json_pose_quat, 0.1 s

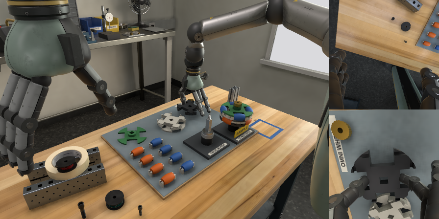R 577 -354 56, 1 1 -100, -98 18 -1, 50, tips 0 -35 145, 23 86 142, 0 33 146, -23 86 142. L 431 278 338, 0 0 -100, 0 -100 0, 126, tips 0 76 145, 23 -74 147, 0 -74 147, -23 -74 147. Base. Camera 168 413 513, 51 -71 -49, -81 -58 0
{"right": {"position": [0.577, -0.354, 0.056], "rotation": [0.007, -0.640, 0.769, -0.001], "gripper": 0.050, "thumb": [0.000, -0.035, 0.145], "index": [0.023, 0.086, 0.142], "middle": [0.000, 0.033, 0.146], "ring": [-0.023, 0.086, 0.142]}, "left": {"position": [0.431, 0.278, 0.338], "rotation": [0.000, -1.000, 0.000, 0.001], "gripper": 0.126, "thumb": [0.000, 0.076, 0.145], "index": [0.023, -0.074, 0.147], "middle": [0.000, -0.074, 0.147], "ring": [-0.023, -0.074, 0.147]}, "base": [0.000, 0.000, 0.000]}

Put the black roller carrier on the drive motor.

{"right": {"position": [0.559, -0.338, 0.097], "rotation": [0.006, -0.635, 0.772, 0.000], "gripper": 0.036, "thumb": [0.000, -0.022, 0.142], "middle": [0.000, 0.013, 0.141]}, "left": {"position": [0.430, 0.278, 0.338], "rotation": [-0.001, -1.000, 0.000, 0.001]}, "base": [0.000, 0.000, 0.001]}
